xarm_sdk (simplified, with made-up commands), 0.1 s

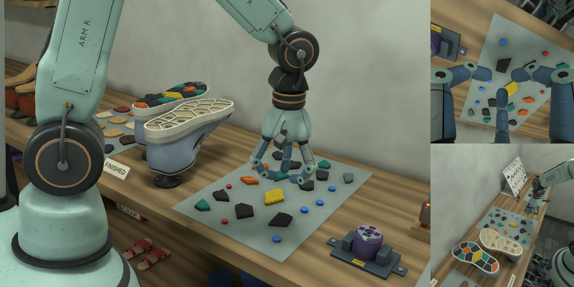R 302 -186 140, 0 0 -100, 0 100 0, 29, tips 0 -24 133, 19 11 133, -19 11 133. Base. Camera -301 -620 542, 63 66 -41, 72 -70 0
arm.set_servo_cartesian([302.4, -186.2, 139.9, 179.9, 0.0, -179.9])
arm.set_gripper_position(176)
arm.move_thumb(0.0, -24.3, 133.1)
arm.move_index(18.9, 10.9, 132.6)
arm.move_middle(-19.0, 10.9, 132.6)
base.move(0.0, 0.0, 0.0)

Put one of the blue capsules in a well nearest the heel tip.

arm.set_servo_cartesian([297.9, -188.5, 116.9, 180.0, 0.0, -180.0])
arm.set_gripper_position(175)
arm.move_thumb(0.0, -22.4, 132.9)
arm.move_index(18.9, 11.9, 132.6)
arm.move_middle(-19.0, 11.9, 132.6)
base.move(-0.2, 0.2, 0.0)
